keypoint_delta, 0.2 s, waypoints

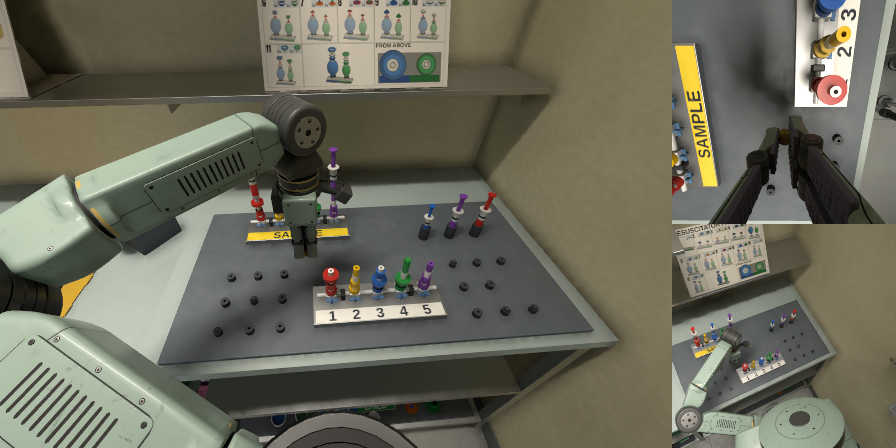R -59 400 373, -1 100 0, 7 0 -100, 9. Base. Camera 535, 0 67 74, 100 0 0

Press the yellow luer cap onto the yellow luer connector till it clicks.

R544478482501500489499500507 B500500500
